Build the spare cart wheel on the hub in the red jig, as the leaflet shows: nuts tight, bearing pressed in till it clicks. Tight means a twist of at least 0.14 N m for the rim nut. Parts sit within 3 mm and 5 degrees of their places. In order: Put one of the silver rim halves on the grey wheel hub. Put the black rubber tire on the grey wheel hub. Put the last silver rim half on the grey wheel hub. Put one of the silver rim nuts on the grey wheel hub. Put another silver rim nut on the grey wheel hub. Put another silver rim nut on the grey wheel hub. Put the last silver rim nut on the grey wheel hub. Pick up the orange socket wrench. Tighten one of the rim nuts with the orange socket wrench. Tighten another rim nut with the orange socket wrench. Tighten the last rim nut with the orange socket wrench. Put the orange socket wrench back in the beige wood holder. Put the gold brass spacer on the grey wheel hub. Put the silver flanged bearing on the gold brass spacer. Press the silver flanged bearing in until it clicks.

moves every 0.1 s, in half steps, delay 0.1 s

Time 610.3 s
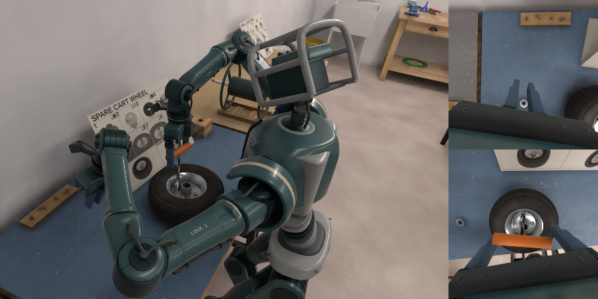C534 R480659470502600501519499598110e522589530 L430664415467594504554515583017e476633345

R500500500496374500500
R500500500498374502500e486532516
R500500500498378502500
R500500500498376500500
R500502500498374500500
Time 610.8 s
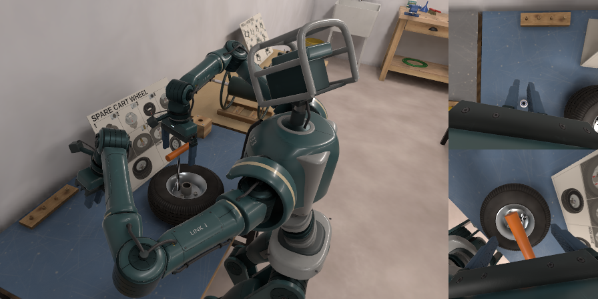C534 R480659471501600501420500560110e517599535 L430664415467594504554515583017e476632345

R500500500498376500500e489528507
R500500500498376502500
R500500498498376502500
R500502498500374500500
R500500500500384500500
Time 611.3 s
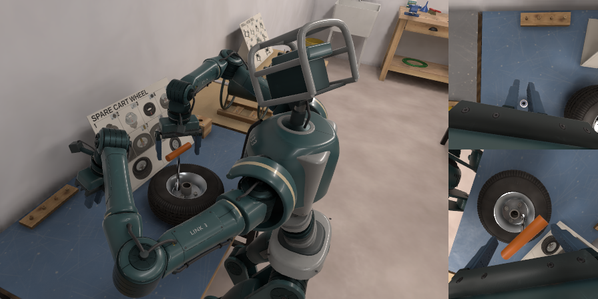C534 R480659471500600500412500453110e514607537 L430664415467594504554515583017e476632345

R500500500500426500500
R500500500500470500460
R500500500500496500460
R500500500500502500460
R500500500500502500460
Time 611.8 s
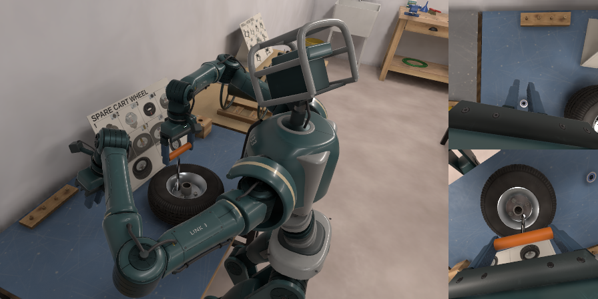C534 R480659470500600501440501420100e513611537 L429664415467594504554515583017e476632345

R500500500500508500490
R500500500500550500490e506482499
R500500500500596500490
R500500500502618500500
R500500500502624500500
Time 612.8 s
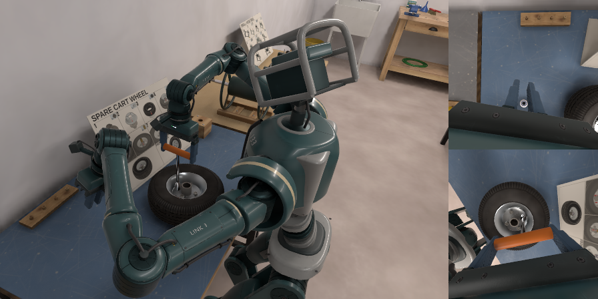C534 R480659470499600501420499560100e517600535 L429664415467594504554515583017e476632345

R502500500500624498500
R502500500500626498500
R500502500500626498500
R500502500502624498500e520460476
R500502500502616500500
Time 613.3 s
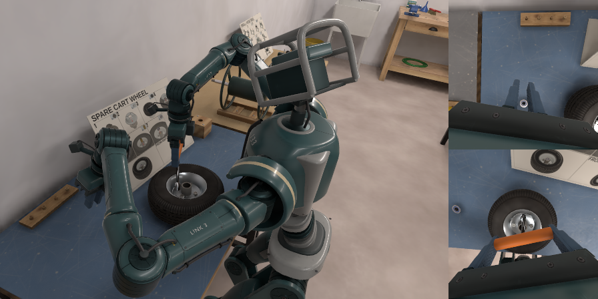C534 R480659471500600500519500598100e521592532 L430664415467594504554515583017e476632345

R500502500502574500500
R500502500500530500500
hold
hold
R500502500500498500510
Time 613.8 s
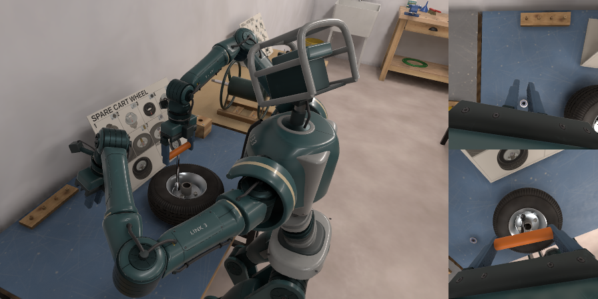C534 R480659470500600500560500580100e524586528 L430664415467594504554515583017e476632345

hold
hold
hold
R500498500500492500500
R500498500500456500500
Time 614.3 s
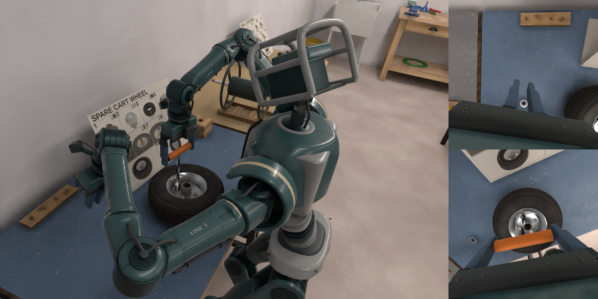C534 R480659470500600500559500581110e523586528 L430664415467594504554515583017e476632345

R500500500500416500500
R500500500500396500500
R500500500500390500500
R500500500500390500500
R500500500498392500500
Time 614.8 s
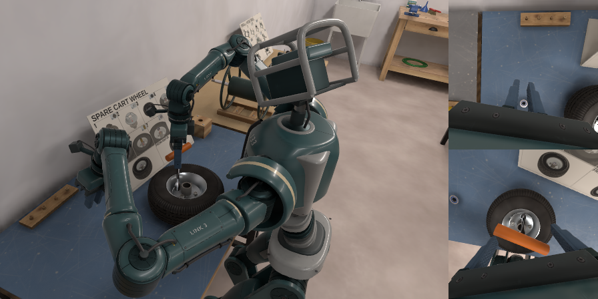C534 R480659470500600501484499599110e520593532 L430664415467594504554515583017e476632345

R498500500498392500500e489526511
R500500500500392500500
R500500500500392500500
R500500500500392500500
R500500500498392500500
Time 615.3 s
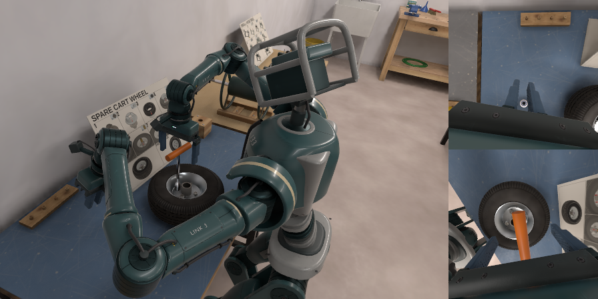C534 R480659471500600501409500542110e517600535 L430664415467594504554515583017e476633345

R500500500498390500500
R500500500500390500500
R500500500500392500500e492518501
R500500498500390500500
R500500500500398500500
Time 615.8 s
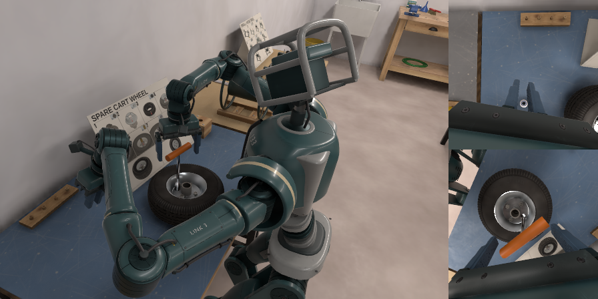C534 R480659471500600501415500448110e514608537 L429664415467594504554515583017e476632345

R500502500500434500500
R500500500500474500460
R500500500500496500460
R500500500500500500460
R500500500500502500460
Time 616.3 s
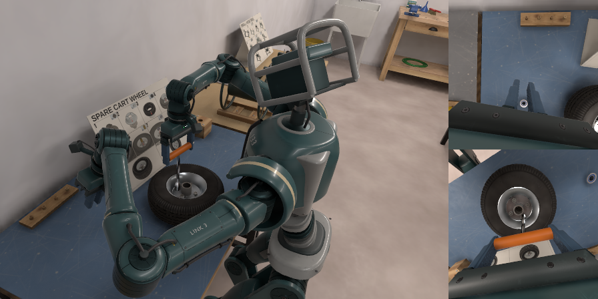C534 R480659470500600501441501419100e513611537 L430664415467594504554515583017e476632345

R500500500500510500490
R500500500500550500490
R500500500500594500490
R500500500500618500500e512470497
R500500500500624500500
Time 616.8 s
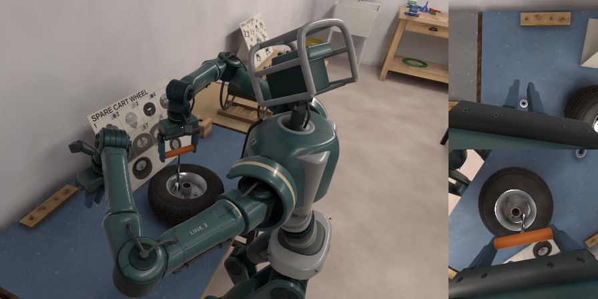C534 R480659471500600500412500453100e513609537 L430664415467594504554515583017e476632345

R500500500502626500500
R500500500502626500500
R500502500502626500500
R502502500502624500500e515462488
R502502500502626500500
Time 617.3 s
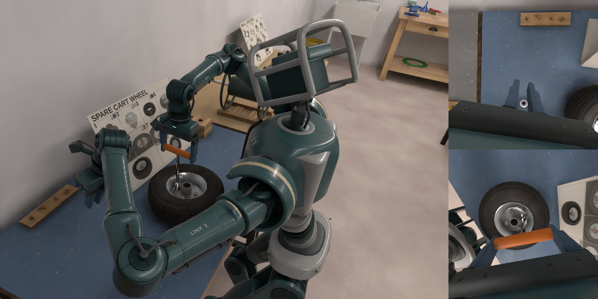C534 R480659470500600501419499559100e516601536 L430664415467594504554515583017e476633345

R500502500500626498500
R500502502500624498500
R500502500500626498500
R502502500502626498500e520460476
R502502500502616498500
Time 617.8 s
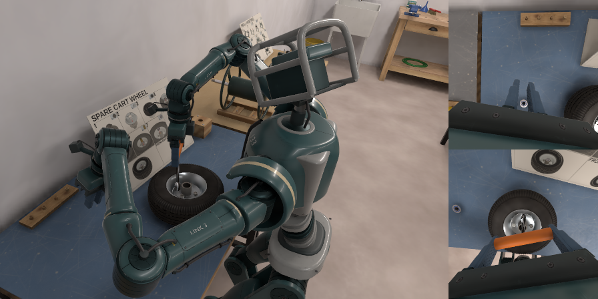C534 R480659471500600500518500598100e520592532 L430664415467594504554515583017e476632345

R502502500502576500500
R500502500
R500502500500504498500
R500502500500500498500
R500502500500500500510
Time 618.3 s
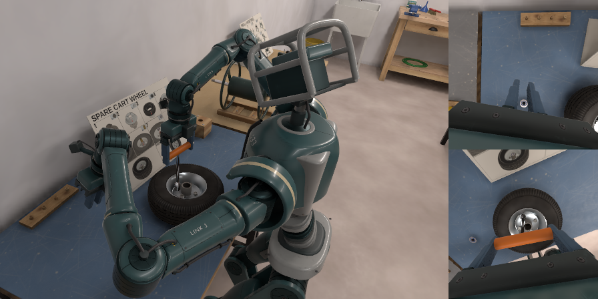C534 R480659470500600501559500581100e523587529 L430664415467594504554515583017e476633345

hold
hold
hold
R500498500500492500500
R500498500500450500500
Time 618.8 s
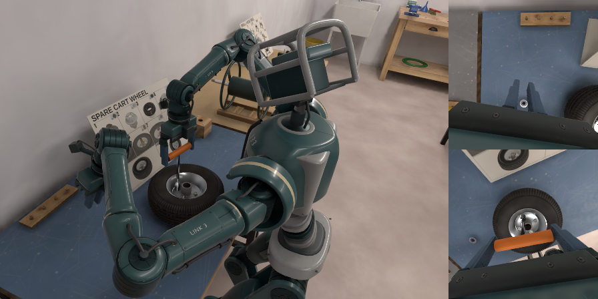C534 R480659470500600501559500581110e523587529 L429664415467594504554515583017e476633345

R500500500500404500500
R500500500498380500500
R500500500498376500500
R500500500500374500500e484532516
R500500500500374500500
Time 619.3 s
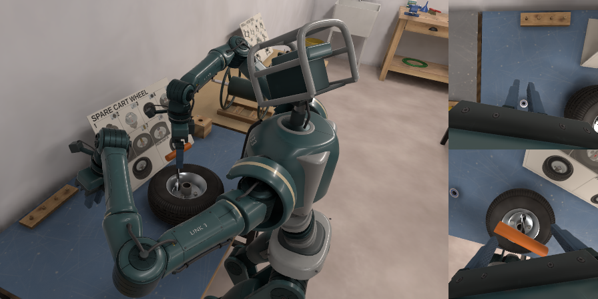C534 R480659470500600500474500597110e520594533 L430664415467594504554515583017e476633345

R500500500500376500500
R500500500500378500500
R500500500498376500500
R500500500498376500500e491528507
R500500500500376500500
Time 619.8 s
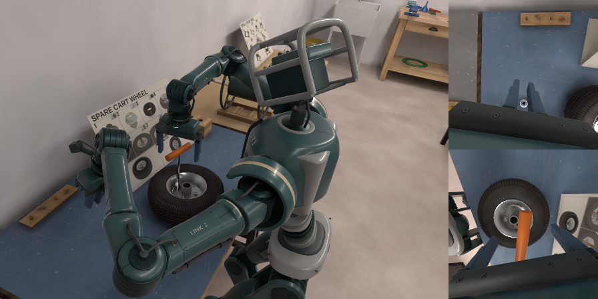C534 R480659471500600500402500519110e516603536 L430664415467594504554515583017e476632345

R500500500500376500500
R500500498498376500500
R500502500498384500500
R500500500500426500500
R500500500500470500460
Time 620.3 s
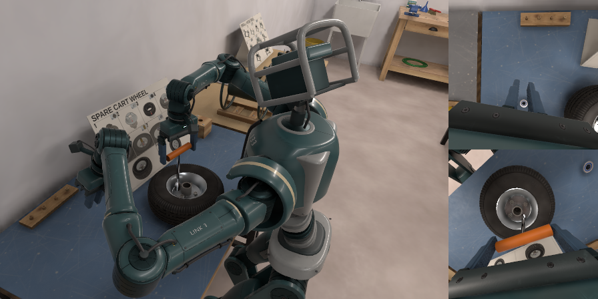C534 R480659471500600500436500423110e513611537 L429664415467594504554515583017e476633345

R500500498500496500460
R500500500500502500460
R500500500500502500490
R500500500500508500490
R500500500500550500490e506480497
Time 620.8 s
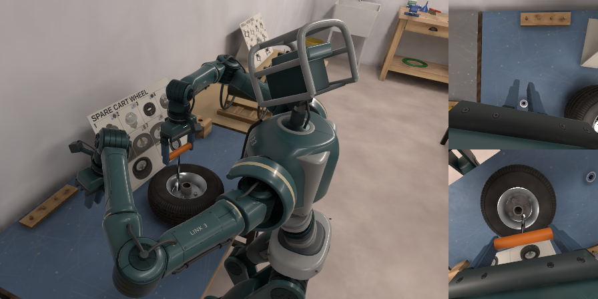C534 R480659470500600500440500420100e513612537 L429664415467594504554515583017e476633345

R500500500502594500500
R500500500502618500500
R500500500502622500500
R500500502502624500500
R500500502502624500500
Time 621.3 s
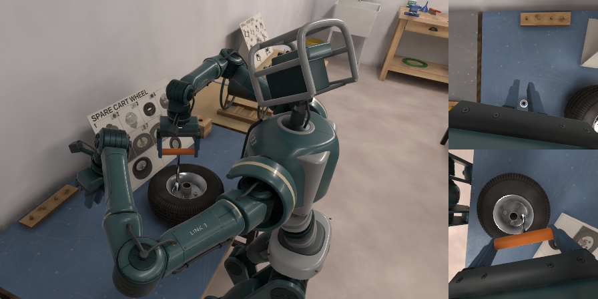C534 R480659470500600500400500496100e514606537 L429664415467594504554515583017e476632345

R502500502502626498500e513464491
R502500500502626498500
R502502500502624498500
R502502500502624498500
R502502500500624498500e516464482
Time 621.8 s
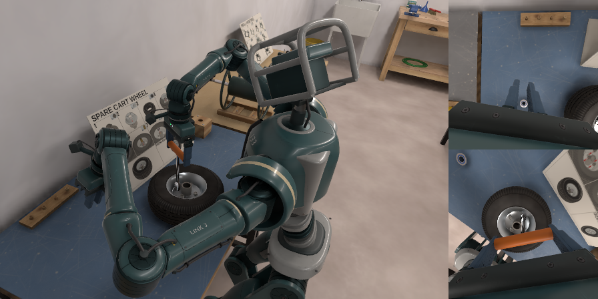C534 R480659471499600500454499589100e518597535 L430664415467594504554515583017e476632345

R502502500500622498500
R502502500500624498500
R500502500500616498500
R500502500500574498500
R500502500500530498500
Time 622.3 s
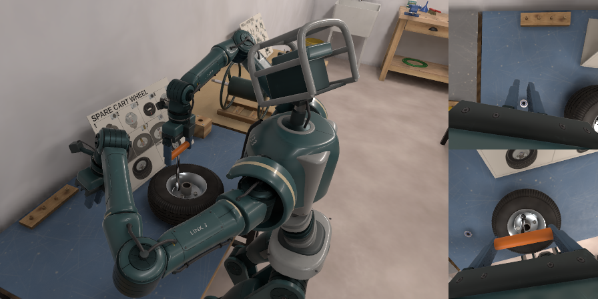C534 R480659471500600500555500584100e522588530 L430664415467594504554515583017e476632345

hold
hold
R500502500500498500510
hold
hold
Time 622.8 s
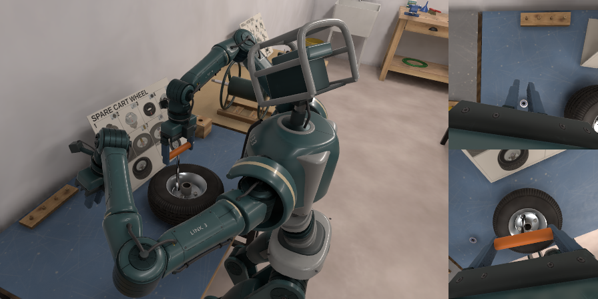C534 R480659471499600501559500581104e523587529 L430664415467594504554515583017e476632345

R500500500
R500498500500492500500
R500498500500450500500
R500500500500404500500
R500500500500382500500e484534518
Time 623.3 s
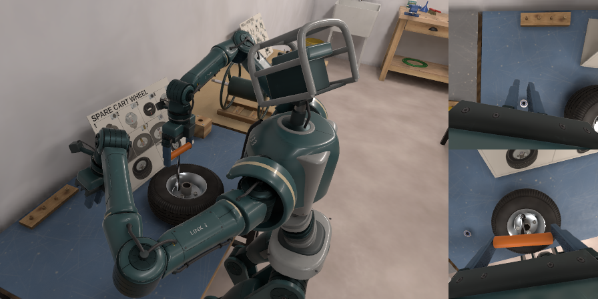C534 R480659470500600501538499592110e522589530 L430664415467594504554515583017e476632345

R500500498498378500500
R500500498498376500500
R500500500500376500500
R500500500500376500500e485530510
R500500500500374500500
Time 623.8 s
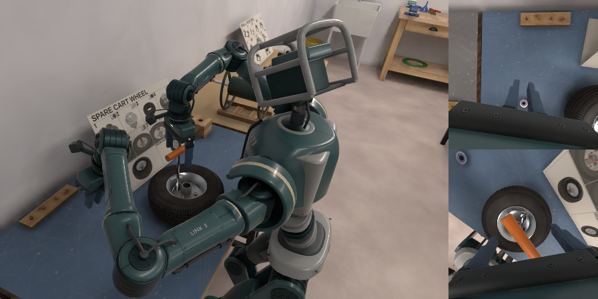C534 R480659471500600501434499575110e518598535 L429664415467594504554515583017e476633345

R500500500500376500500
R500500500498376500500
R500500500498376500500e490528505
R500500500500376500500
R500500500500376500500
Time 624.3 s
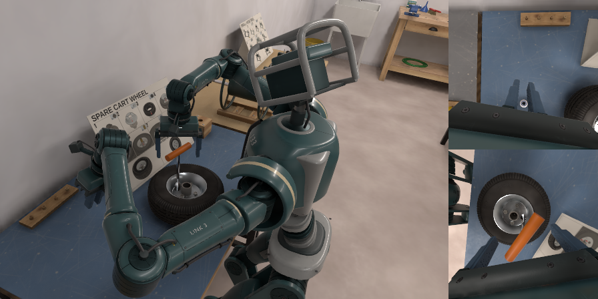C534 R480659471500600500404500474110e514606537 L430664415467594504554515583017e476632345

R500500498500384500500
R500502500500426500500
R500500500500472500460
R500500500500496500460
R500500500500502500460
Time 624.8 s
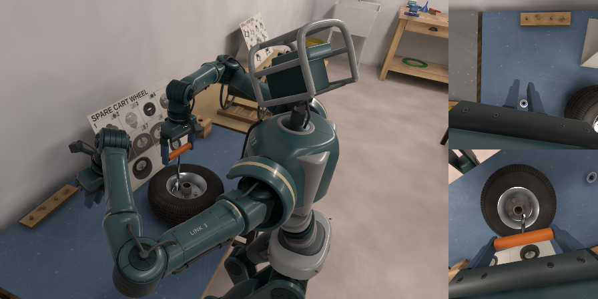C534 R480659471500600501441501420101e512612537 L430664415467594504554515583017e476633345

R500500500500502500490
R500500500500508500490
R500500500500550500490
R500500500500596500500e508476499
R500500500500618500500
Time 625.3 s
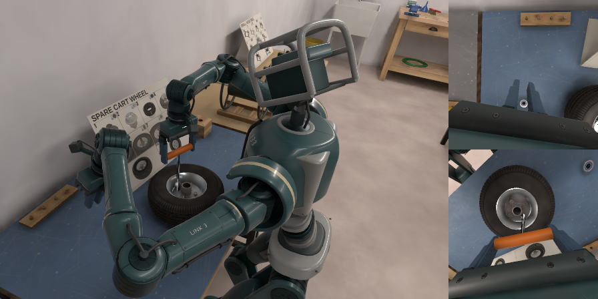C534 R480659471500600501423500436100e513611537 L429664415467594504554515583017e476633345

R500500500500624500500
R500500500502624500500e511468493
R500500500502624500500
R500500500502624500500
R502500500500624500500e515464490
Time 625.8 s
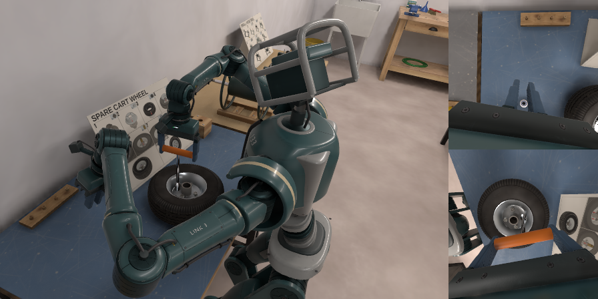C534 R480659470500600501408500540100e516603536 L430664415467594504554515583017e476632345

R502500500500624500500
R500502500500624498500
R500502500502624498500
R500502500502624498500
R502502500500624498500e520460478
